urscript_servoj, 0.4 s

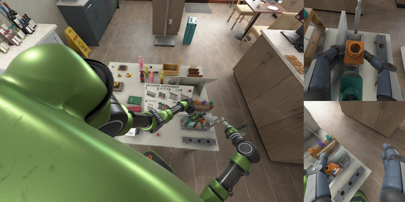R joints 5 -6 114 43 -64 70, 593 -204 308, 76 -11 -64, -14 -99 -1, 126, tips 0 -75 146, 12 74 147, -12 74 147. L joints -13 22 51 57 -81 19, 601 -52 132, 44 -55 -72, -79 -61 -2, 33, tips 0 25 144, 12 -25 146, -12 -25 146. Torso joints 818. Base. Camera 80 43 1009, 39 34 -86, 65 -76 0
servoj([0.0867, -0.1061, 1.9838, 0.7514, -1.1097, 1.2263]) # right
rq_move(0) # right
set_thumb([0.000, -0.075, 0.146]) # right
set_index([0.012, 0.074, 0.147]) # right
set_middle([-0.012, 0.074, 0.147]) # right
servoj([-0.2200, 0.3869, 0.8914, 0.9949, -1.4056, 0.3259]) # left
rq_move(188) # left
set_thumb([0.000, 0.025, 0.144]) # left
set_index([0.012, -0.025, 0.146]) # left
set_middle([-0.012, -0.025, 0.146]) # left
set_torso([0.818])
set_base([0.000, 0.000, 0.0000])

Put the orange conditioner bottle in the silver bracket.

servoj([0.0861, -0.1068, 1.9886, 0.7495, -1.1120, 1.2296]) # right
servoj([-0.2218, 0.3706, 0.9315, 0.9821, -1.4210, 0.3582]) # left
rq_move(218) # left
set_thumb([0.000, 0.008, 0.138]) # left
set_index([0.012, -0.011, 0.142]) # left
set_middle([-0.012, -0.011, 0.142]) # left
set_base([0.000, 0.000, 0.0002])
